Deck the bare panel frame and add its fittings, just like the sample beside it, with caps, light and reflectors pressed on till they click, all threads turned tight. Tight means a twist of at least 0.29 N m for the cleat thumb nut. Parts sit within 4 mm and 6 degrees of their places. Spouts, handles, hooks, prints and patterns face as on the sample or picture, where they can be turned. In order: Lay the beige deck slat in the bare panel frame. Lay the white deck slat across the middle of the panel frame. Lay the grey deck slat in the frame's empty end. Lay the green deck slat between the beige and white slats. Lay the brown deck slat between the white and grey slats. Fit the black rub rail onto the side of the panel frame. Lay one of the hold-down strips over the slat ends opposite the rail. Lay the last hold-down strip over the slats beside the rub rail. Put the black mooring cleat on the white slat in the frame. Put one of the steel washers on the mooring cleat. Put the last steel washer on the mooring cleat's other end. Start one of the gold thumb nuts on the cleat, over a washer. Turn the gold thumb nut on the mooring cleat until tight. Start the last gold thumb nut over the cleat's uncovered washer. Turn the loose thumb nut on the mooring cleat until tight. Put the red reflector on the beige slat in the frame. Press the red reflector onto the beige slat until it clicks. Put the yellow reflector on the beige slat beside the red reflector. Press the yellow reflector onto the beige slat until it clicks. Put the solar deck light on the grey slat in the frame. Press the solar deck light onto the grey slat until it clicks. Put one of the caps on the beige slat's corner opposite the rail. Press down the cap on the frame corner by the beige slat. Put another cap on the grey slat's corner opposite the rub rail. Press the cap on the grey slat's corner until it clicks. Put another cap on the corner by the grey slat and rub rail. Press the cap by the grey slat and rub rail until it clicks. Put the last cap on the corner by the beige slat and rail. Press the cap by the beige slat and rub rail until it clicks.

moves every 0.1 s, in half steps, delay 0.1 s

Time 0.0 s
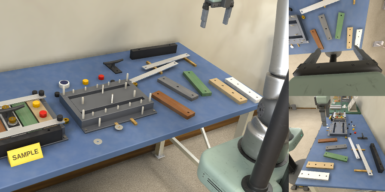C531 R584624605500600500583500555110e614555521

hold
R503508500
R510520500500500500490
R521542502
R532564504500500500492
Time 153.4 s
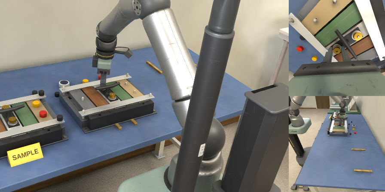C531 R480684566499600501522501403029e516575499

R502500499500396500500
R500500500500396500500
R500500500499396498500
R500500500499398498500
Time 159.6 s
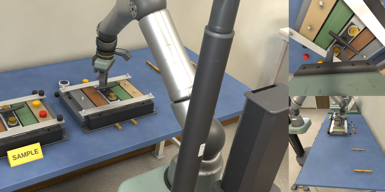C531 R480684567499600501458500409021e509576495

R500498500500558500507
R500500500499510498500
R500502500499458498500
R500502500500420500500
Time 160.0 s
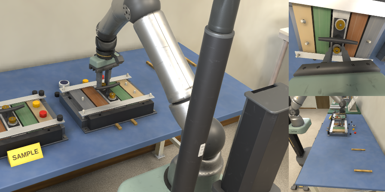C531 R480684567500600501434501425028e508576495

R500500500500402500500
R500500500500396500500
R500500500500396500500
R502498499500396500500
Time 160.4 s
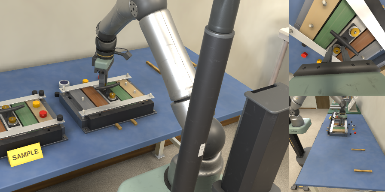C531 R480684567499600501503501400028e514575498

R500500500500396500500
R500500500500396500500
R500500500498396501500
R500500500498396501500e533502523
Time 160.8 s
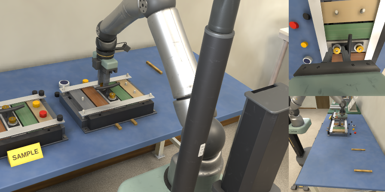C531 R480684566499600500573501432028e520575502

R500500500500396500500
R500500500500398500500
R499500498500398500500
R500502500500396500500
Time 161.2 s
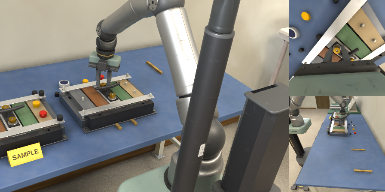C531 R480684566499600499600501504028e526575506

R500500500500396500500
R501500502500396500500
R502500499500396500500
R502500499500398500500
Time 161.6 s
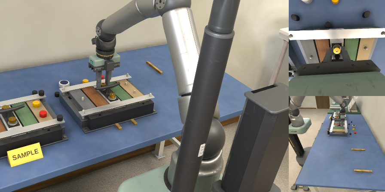C531 R480684567500600499567501574028e531576510

R500500500500398500500e529508521
R500500500500396500500
R500500500500396500500
R500500500500396500500
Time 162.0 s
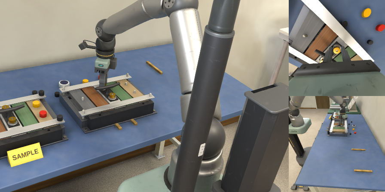C531 R480683566501600499495501600028e537578514

R500502500500396500500
R500500500500398500500
R500500500500398500500
R500500500500396500500
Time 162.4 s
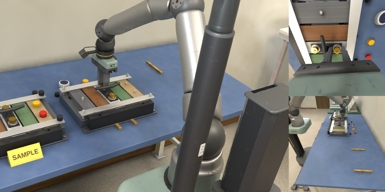C531 R480684566501600500426501567028e542581518

R500500500501396502500e532520521
R500500500500396500500
R501500502500396500500
R498500501500404500500
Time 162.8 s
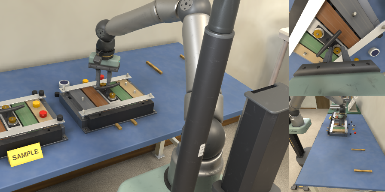C531 R480684566501600501400501493028e549585523

R500500500500442500500
R499500498500480500500
R500500500
R500500500500500500481
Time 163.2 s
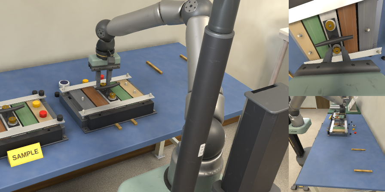C531 R480684566500600501409501458028e550587524

hold
R500500500
hold
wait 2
R500500500500544500500
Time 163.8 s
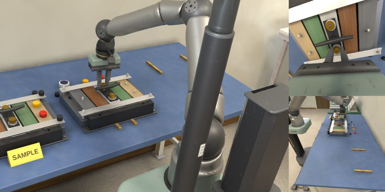C531 R480684567500600501409501458021e550587524

R500500500500588500500
R500500500500604500500
R500500500500604500500
R500500500500604500500
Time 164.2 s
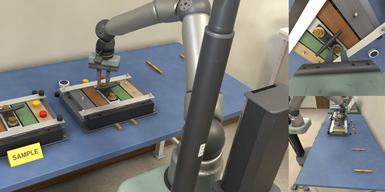C531 R480684566501600501404501529020e545582520

R500500500500604500500e477486485
R500500500500602500500
R500500500500604500500
R500500500500604500500
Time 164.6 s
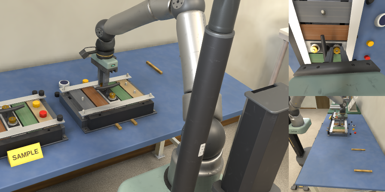C531 R480684567501600500453501588020e539579516

R500500500500604500500
R500500500500604500500
R502500499500604500500
R502500499500602500500
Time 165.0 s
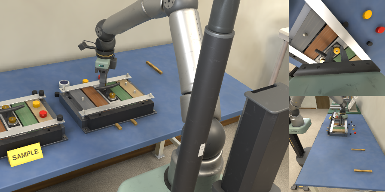C531 R480684567500600499530501595020e533577512

R502500499500602500500
R502500499499604498500
R502500499499604498500e479496488
R502502499500604500500
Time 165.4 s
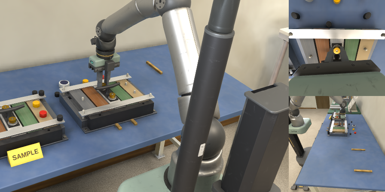C531 R480684567500600499589500546020e528576508

R502502499500604500500
R502502499500604500500
R500502500500604500500
R500502500500604500500
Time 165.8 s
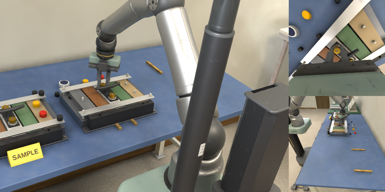C531 R480684567499600500595501469020e522575504

R500502500500602500500
R500502500500602500500
R500502500500604500500
R500502500500604500500
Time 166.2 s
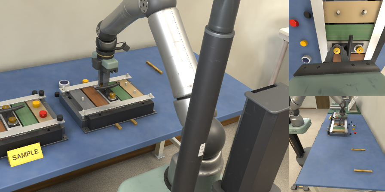C531 R480684567499600500545500410020e516575500

R500502500500604500500
R500502500500604500500
R500502500500604500500e478504486
R500502500500604500500
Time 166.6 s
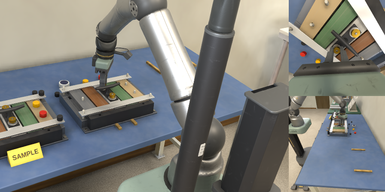C531 R480684567500600500468500405020e510576497

R500502500500596500510
R500502500500558500508
R500500500500510500500
R500498500500458500500
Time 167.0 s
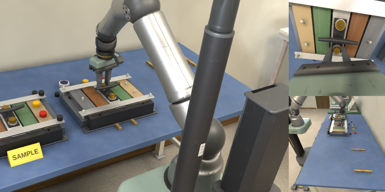C531 R480684567500600500431500428028e507577495

R500500500500418500500
R500500500501402502500
R500500500501398502500
R500500500500396500500
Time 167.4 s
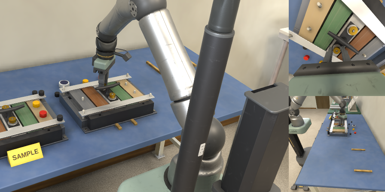C531 R480684566499600501492501400028e513575498

R500500500500396500500
R500500500500396500500
R500500500500396500500
R500500500500396500500
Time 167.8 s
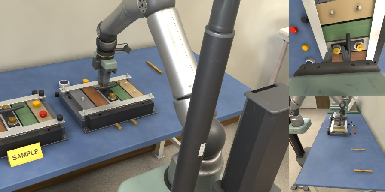C531 R480684566499600500566501425028e518575502

R500500500500396500500
R500500500500396500500
R500500500500398500500
R500500500500398500500e531506520
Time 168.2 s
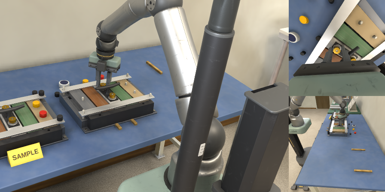C531 R480684566499600499600501494028e524575505

R500500500500396500500
R501500502500396500500
R500500500500396500500
R500500500500398500500
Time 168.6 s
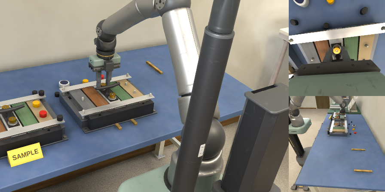C531 R480684567500600499574501567028e530576509

R500500500500398500500
R500502500500396500500
R500502500500396500500
R500500500500396500500
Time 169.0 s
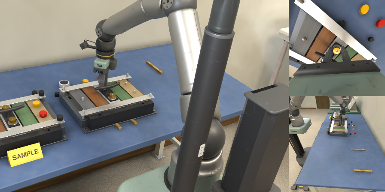C531 R480684567501600499505501600028e535578513

R500500500502396499500
R500500500500398500500e529512521
R499500498500398500500
R501500502500396500500
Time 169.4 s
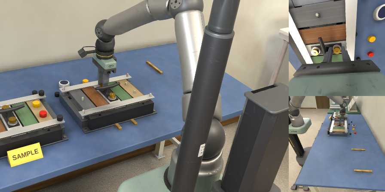C531 R480684567501600500433500574028e541580517

R499500498500396500500
R500500500500396500500
R500500500500396500500
R500500500500398500500e532522521
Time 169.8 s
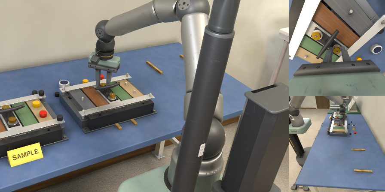C531 R480684567501600501400501503028e547584521

R500502500500404500500
R500500500500440500500
hold
R500500500
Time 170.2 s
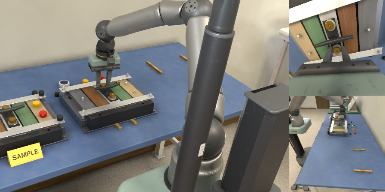C531 R480684566500600501409501458028e551587524

R500502500500500500481
R500500500
hold
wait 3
R500500500500544500500
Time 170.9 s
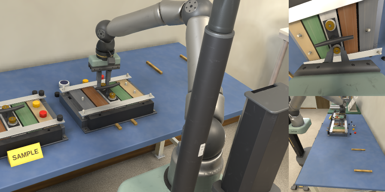C531 R480684567500600501409501458022e551587524

R500500500500588500500
R500500500500604500500
R500500500500604500500
R500500500500604500500
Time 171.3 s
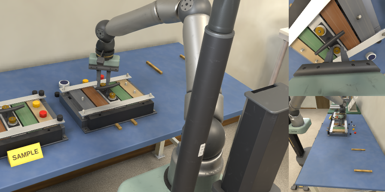C531 R480684567501600501402501519022e545583520

R500500500500604500500
R500500500500604500500
R500500500500602500500
R500500500500602500500e480490485
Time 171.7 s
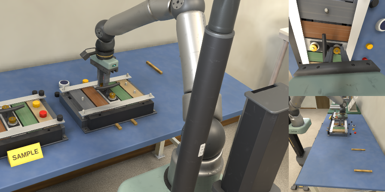C531 R480684567501600500445501583022e539579516

R500500500500604500500
R500500500500604500500
R500500500500604500500
R500500500500604500500
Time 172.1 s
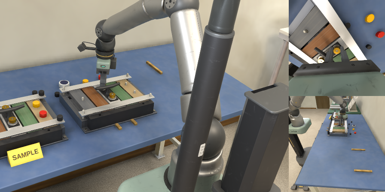C531 R480684567501600499520501598022e533577512

R500500500500604500500
R500500500500604500500
R500500500500604500500
R500500500500604500500
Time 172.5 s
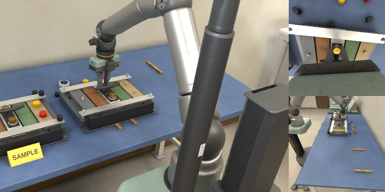C531 R480684567500600499584501554022e528576508

R500500500500602500500
R500500500500602500500e481498487
R500500500500604500500
R500500500500604500500
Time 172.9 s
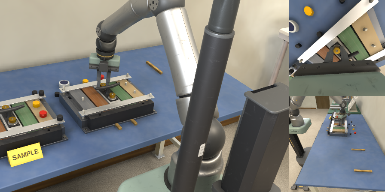C531 R480684567499600499598501479022e523575504

R500500500500604500500
R500500500500604500500
R500500500500604500500
R500500500500604500500
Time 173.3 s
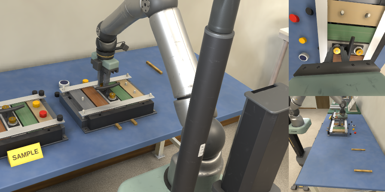C531 R480684567499600500553501415022e516575500

R500500500500602500500
R500500500500604500500
R500500500500604500500
R500500500500604500500
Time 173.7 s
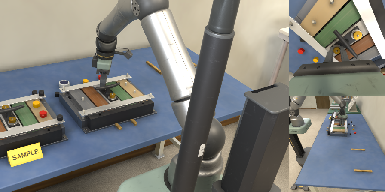C531 R480684567499600501477501403022e510576496

R500500500500596500510
R500500500500558500507
R500500500500510500500
R501500502500458500500
